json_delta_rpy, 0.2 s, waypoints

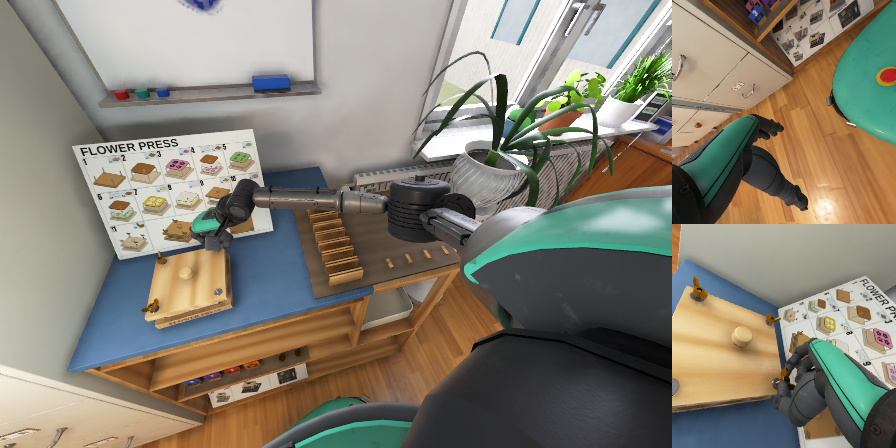R 589 -10 870, 12 3 -99, 69 72 11, 2, tips 18 34 106, 18 57 108, 6 45 63, -10 43 57, -22 42 51. L 50 374 457, -34 19 -92, -94 -2 34, 96, tips 15 12 123, 21 -106 124, 4 -106 125, -13 -107 122, -28 -104 102. Base. Head -33 43. Camera 96 -45 1368, 58 -40 -72, -54 -84 3

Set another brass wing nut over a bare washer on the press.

{"right": {"position": {"x": 0.0, "y": 0.0, "z": -6.0}, "grip": 0.01, "thumb": {"thumb_x": 1.0, "thumb_y": 4.1, "thumb_z": -2.2}, "index": {"index_x": 1.4, "index_y": -5.5, "index_z": -2.9}, "middle": {"middle_x": 0.0, "middle_y": 0.1, "middle_z": -0.1}, "ring": {"ring_x": -0.1, "ring_y": 0.4, "ring_z": -0.7}, "little": {"little_x": 0.3, "little_y": 0.0, "little_z": 0.1}}, "left": {"position": {"x": -0.4, "y": -0.1, "z": 0.0}, "rotation": {"roll": -0.1, "pitch": -0.3, "yaw": 0.0}, "thumb": {"thumb_x": 0.0, "thumb_y": -0.1, "thumb_z": 0.0}}, "base": {"forward": 0.1, "left": 0.0, "turn_left": 0.0}, "head": {"pan": 0.2, "tilt": -0.1}}
